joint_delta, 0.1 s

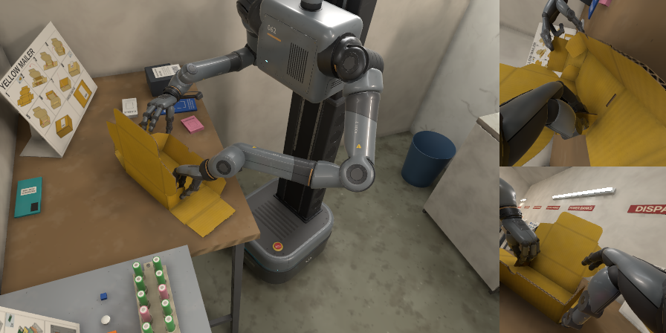R joints -31 21 4 130 78 -30 -46, 465 -237 890, 59 41 -70, 69 20 70, 96, tips 20 -10 122, 29 106 123, 6 109 124, -13 40 67. L joints 28 41 -59 109 28 -37 -19, 542 4 832, 52 -2 -86, -14 98 -10, 0, tips 15 -40 122, 24 -52 124, 6 -54 124, -13 -55 120. Torso joints 672. Base. Camera 909 672 1743, -49 -49 -72, -75 66 5

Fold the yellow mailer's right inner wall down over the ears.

R489417439522312529558500t497498501i500500500m500499500r500500500 L503494494483509503497500t506475489i499516493m500507497r500503498
